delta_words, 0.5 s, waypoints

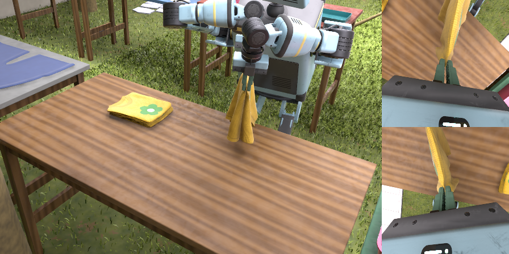R 227 587 1325, -6 95 -31, -99 -1 15, 4. L 205 584 1168, 1 98 20, 99 2 -15, 6. Base. Camera 881, 1 54 84, 100 -3 0

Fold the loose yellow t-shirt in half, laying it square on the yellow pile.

R left 28 up 3 away 8 ccw 14 tipleft 1 close 4 L right 9 up 3 away 7 ccw 14 tipleft 1 close 1
